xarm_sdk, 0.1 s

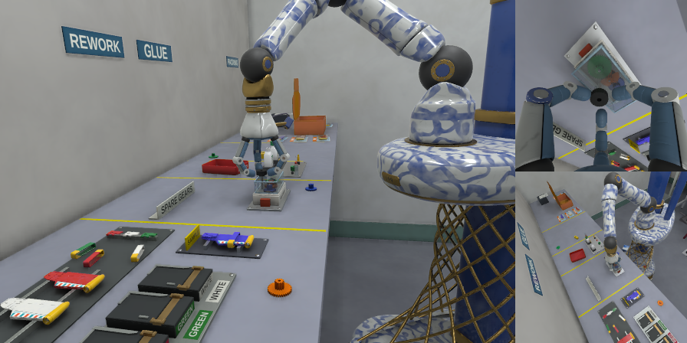R 499 -87 65, 1 0 -100, 20 98 0, 34, tips 0 -25 132, 22 13 133, -21 13 133. Base. Camera 746 699 282, -28 -93 -25, -95 30 -4
arm.set_servo_cartesian([499.1, -86.7, 65.1, 179.9, 0.5, 168.7])
arm.set_gripper_position(203)
arm.move_thumb(0.0, -24.7, 132.3)
arm.move_index(22.1, 12.7, 132.6)
arm.move_middle(-21.3, 12.9, 132.6)
base.move(0.0, 0.0, 0.0)

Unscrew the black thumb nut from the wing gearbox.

arm.set_servo_cartesian([499.0, -86.6, 64.8, 179.7, 0.0, 141.9])
arm.set_gripper_position(201)
arm.move_thumb(0.0, -24.0, 131.8)
arm.move_index(22.1, 12.6, 132.7)
arm.move_middle(-21.2, 13.1, 132.9)
